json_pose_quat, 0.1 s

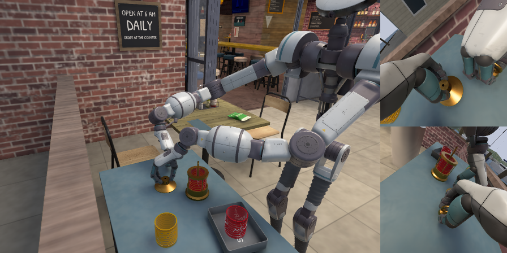R 701 -352 44, 1 1 -100, 21 98 2, 18, tips 21 38 153, 33 75 155, 9 77 154. L 778 -232 45, 0 -1 -100, -94 34 0, 30, tips 21 -30 154, 34 -80 155, 9 -80 155. Camera 1137 555 694, -49 -77 -41, -85 53 2
{"right": {"position": [0.701, -0.352, 0.044], "rotation": [0.003, 0.105, 0.994, 0.007], "gripper": 0.018, "thumb": [0.021, 0.038, 0.153], "index": [0.033, 0.075, 0.155], "middle": [0.009, 0.077, 0.154]}, "left": {"position": [0.778, -0.232, 0.045], "rotation": [0.002, 0.576, -0.818, 0.002], "gripper": 0.030, "thumb": [0.021, -0.030, 0.154], "index": [0.034, -0.080, 0.155], "middle": [0.009, -0.080, 0.155]}}

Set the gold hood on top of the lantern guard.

{"right": {"gripper": 0.003, "thumb": [0.022, 0.050, 0.150], "index": [0.032, 0.068, 0.152], "middle": [0.009, 0.071, 0.152]}, "left": {"position": [0.778, -0.232, 0.052], "gripper": 0.015, "thumb": [0.023, -0.044, 0.151], "index": [0.033, -0.072, 0.153], "middle": [0.009, -0.075, 0.153]}}
